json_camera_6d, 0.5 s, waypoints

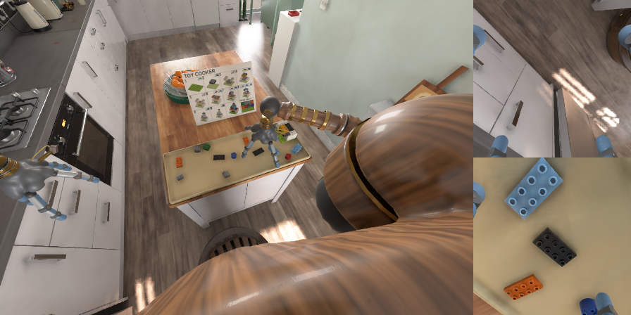R 133 -57 877, -1 52 85, -86 43 -27, 195, tips 0 -111 179, 146 0 158, 0 109 179, -146 0 157. L -684 132 626, 0 53 85, 91 -35 22, 195, tips 0 110 179, 110 0 179, 0 -110 179, -110 0 179. Camera 766, 0 -53 -85
{"right": {"position": [0.133, -0.057, 0.877], "rotation": [0.510, 0.734, -0.448, -0.860, 0.432, -0.272], "gripper": 0.195, "thumb": [0.000, -0.111, 0.179], "index": [0.146, 0.000, 0.158], "middle": [0.000, 0.109, 0.179], "ring": [-0.146, 0.000, 0.157]}, "left": {"position": [-0.684, 0.132, 0.626], "rotation": [-0.416, -0.773, 0.479, 0.909, -0.353, 0.220], "gripper": 0.195, "thumb": [0.000, 0.110, 0.179], "index": [0.110, 0.000, 0.179], "middle": [0.000, -0.110, 0.179], "ring": [-0.110, 0.000, 0.179]}}

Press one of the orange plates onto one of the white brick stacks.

{"right": {"position": [0.126, -0.056, 0.876], "rotation": [0.545, 0.715, -0.439, -0.839, 0.461, -0.290], "gripper": 0.186, "thumb": [0.000, -0.101, 0.179], "index": [0.145, 0.000, 0.158], "middle": [0.000, 0.102, 0.179], "ring": [-0.146, 0.000, 0.157]}, "left": {"position": [-0.684, 0.132, 0.626], "rotation": [-0.416, -0.773, 0.478, 0.909, -0.353, 0.220], "gripper": 0.195, "thumb": [0.000, 0.110, 0.179], "index": [0.110, 0.000, 0.179], "middle": [0.000, -0.110, 0.179], "ring": [-0.110, 0.000, 0.179]}}
